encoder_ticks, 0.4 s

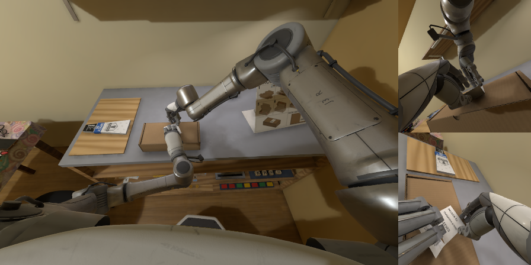R joints 100 12 -123 85 56 -18 76, 618 180 919, -6 -5 -100, 59 80 -8, 20, tips 16 36 134, 26 73 138, 6 72 139, -11 65 131. L joints 16 28 -66 108 -61 -97 97, 535 171 926, 70 31 -65, -55 -35 -76, 19, tips 16 -33 134, 25 -68 135, 7 -68 135, -11 -69 131. Torso joints 802. Base. Head 5 53. Camera 130 9 1492, 60 5 -80, 9 -100 0
3186,2181,653,3019,2680,1844,2909,20,16,36,134,26,73,138,6,72,139,-11,65,131,2228,2369,1298,3272,1355,944,3157,19,16,-33,134,25,-68,135,7,-68,135,-11,-69,131,802,0,0,2048,2106,2648

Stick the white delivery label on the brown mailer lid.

3161,2287,665,3106,2594,1870,2862,13,16,36,134,25,65,136,6,65,136,-11,65,131,2235,2367,1287,3263,1348,940,3120,11,17,-37,134,25,-63,135,7,-64,135,-11,-64,131,802,0,0,2048,2108,2648
